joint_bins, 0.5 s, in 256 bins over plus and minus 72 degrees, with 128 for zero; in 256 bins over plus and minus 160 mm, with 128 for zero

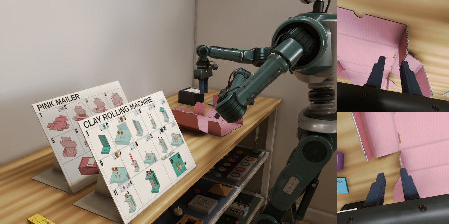R joints 60 20 -55 65 58 -102 42, 551 -167 127, -10 1 -100, 13 99 0, 28. L joints 37 35 -72 129 21 -92 71, 365 83 98, 44 -9 -89, 14 99 -3, 28. Torso joints 467. Base. Camera -160 1498 570, 46 -84 -30, -87 -49 2

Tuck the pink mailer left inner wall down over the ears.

129 122 127 117 126 132 125 65 123 133 123 133 115 130 131 65 128 128 128 128
